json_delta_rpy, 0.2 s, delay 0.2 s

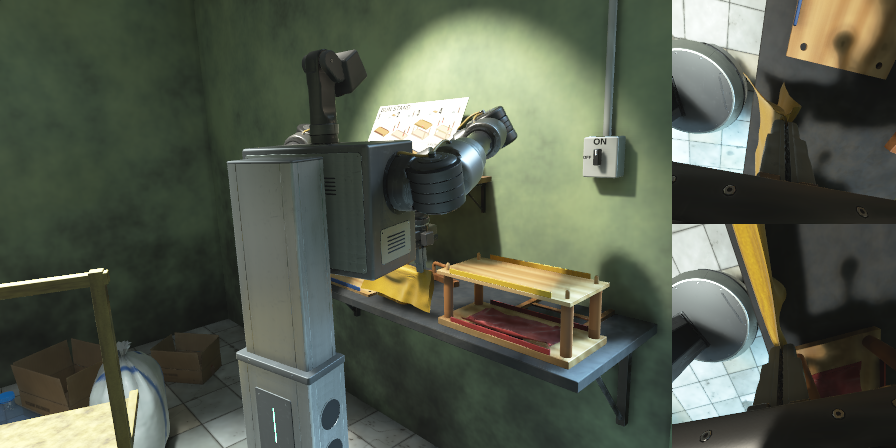R 420 -29 955, 7 -2 -100, 96 -26 7, 2. L 470 153 956, 7 -2 -100, 96 -27 8, 2. Base. Camera -794 -692 1368, 77 61 -19, 61 -79 -6

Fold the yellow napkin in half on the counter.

{"right": {"position": {"x": 4.1, "y": -1.4, "z": -8.6}, "rotation": {"roll": 0.1, "pitch": 0.6, "yaw": 0.0}, "grip": 0.01}, "left": {"position": {"x": 3.8, "y": -1.0, "z": -8.8}, "rotation": {"roll": 0.2, "pitch": 0.8, "yaw": 0.0}, "grip": 0.04}}
